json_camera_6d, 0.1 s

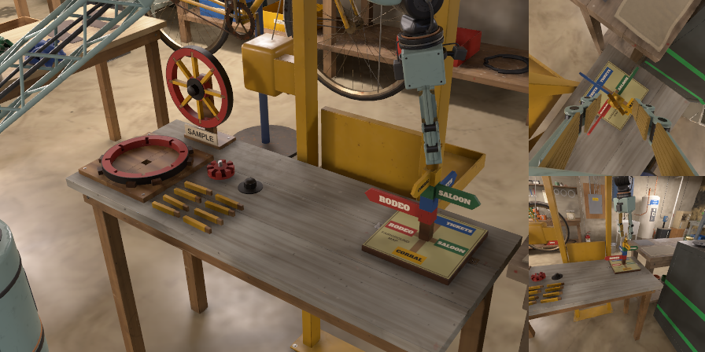R 372 -68 1415, 22 86 47, -19 51 -84, 68. Base. Camera 970, -5 -85 -52
{"arm": {"position": [0.372, -0.068, 1.415], "rotation": [0.957, -0.096, -0.273, -0.189, 0.507, -0.841], "gripper": 0.068}, "base": [0.000, 0.000, 0.000]}

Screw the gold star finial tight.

{"arm": {"position": [0.376, -0.068, 1.416], "rotation": [0.993, -0.038, -0.111, -0.076, 0.519, -0.851], "gripper": 0.068}, "base": [0.000, 0.000, 0.000]}
